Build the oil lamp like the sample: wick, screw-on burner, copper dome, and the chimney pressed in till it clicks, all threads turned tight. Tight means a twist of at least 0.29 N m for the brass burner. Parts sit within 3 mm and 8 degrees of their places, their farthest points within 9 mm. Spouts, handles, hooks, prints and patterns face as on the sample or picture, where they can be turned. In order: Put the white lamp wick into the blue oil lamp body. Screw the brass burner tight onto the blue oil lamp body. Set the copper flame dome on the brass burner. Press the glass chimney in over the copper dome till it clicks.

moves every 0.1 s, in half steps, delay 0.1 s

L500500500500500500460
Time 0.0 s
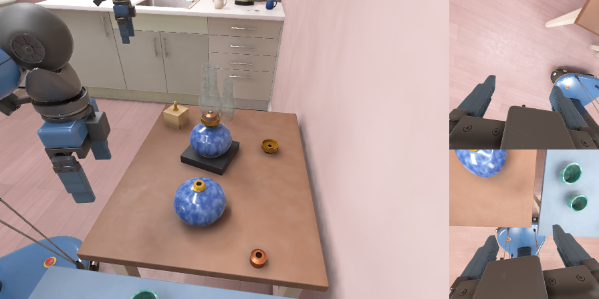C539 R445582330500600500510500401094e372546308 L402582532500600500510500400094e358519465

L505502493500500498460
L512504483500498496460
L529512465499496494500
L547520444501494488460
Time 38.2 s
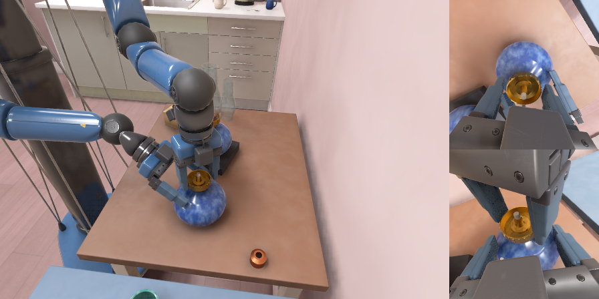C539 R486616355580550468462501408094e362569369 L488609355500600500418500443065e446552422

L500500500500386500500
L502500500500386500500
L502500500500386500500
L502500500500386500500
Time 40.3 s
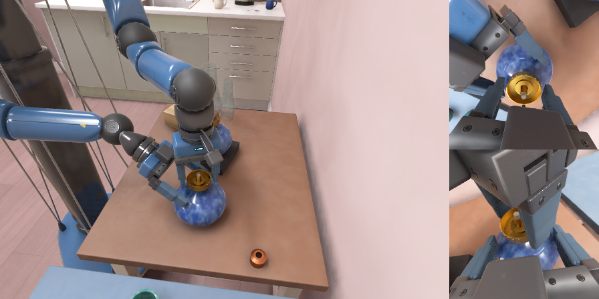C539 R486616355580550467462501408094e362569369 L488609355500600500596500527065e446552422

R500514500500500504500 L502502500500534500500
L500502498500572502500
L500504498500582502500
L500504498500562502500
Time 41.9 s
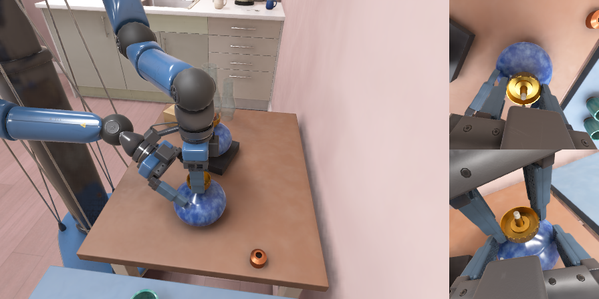C539 R486616355581549467462501408094e362569369 L489609355500600499490499401054e446552422

L498504500502544502500
L500504500502538502500
R498526500 L500504500502536500500
L500504498502536500500
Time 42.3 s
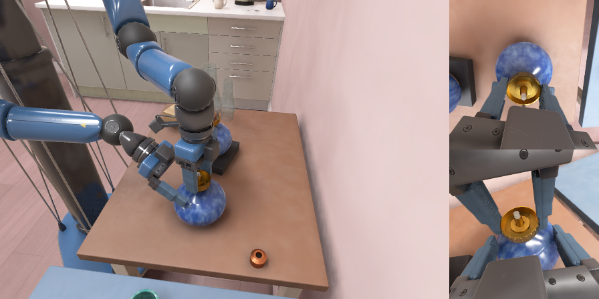C539 R486616355581549467462501408094e362569369 L488609355500600499452500412054e446552422

L500504498502536500500
L500504500502536500500
L500504500502536500500
L500504500502536500500
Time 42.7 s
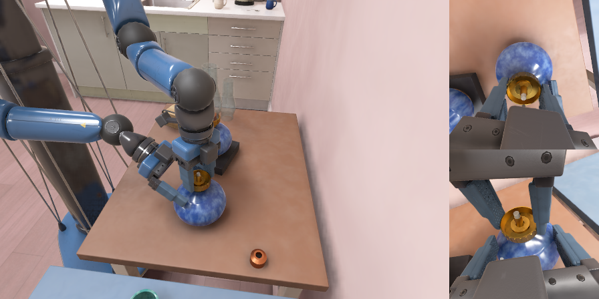C539 R486616355581549467462501408094e362569369 L488609355500600499430500428054e446552422

L500504500502536500500
L500504500502536500500
L500504500502542500500
L500504500502556500500
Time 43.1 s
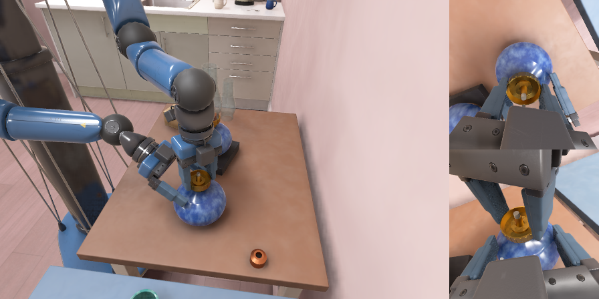C539 R486616355581549467462501408094e362569369 L488609355500600499414500450054e446552422

L500504500502564500500
L500504500502566500500
L500504500500566500500
L500504500500566500500
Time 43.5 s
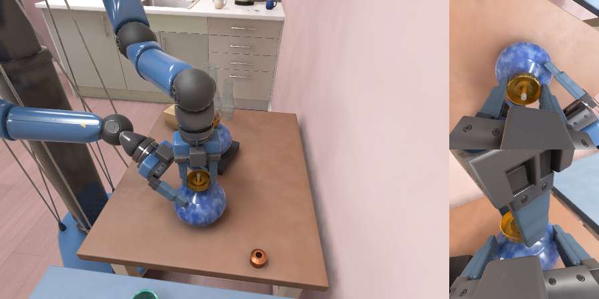C539 R486616355581549467462501408094e362569369 L488609355500600500400500493054e446552422

L500504500500566500500
L500504500500566500500
L502504500500568500500
R504502500500500500500 L504502500500490500500
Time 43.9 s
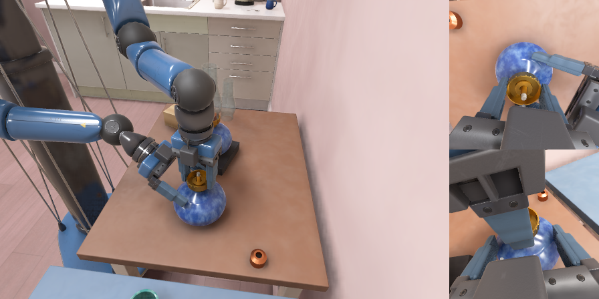C539 R486616355581549467461501408094e362569369 L488609355500600500409500541054e446552422

hold
R506502497
hold
hold
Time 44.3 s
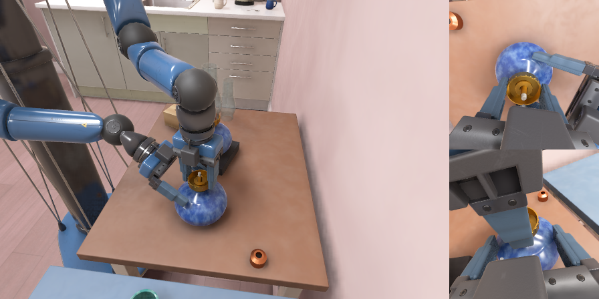C539 R487616355581548466461501408094e361569369 L489609355500600500407500537054e446552422

R498510500500498504500 L498502500
R498516500501498506500
R496522498 L498502500500504500500
R496526498503500506500 L498502500500508500500
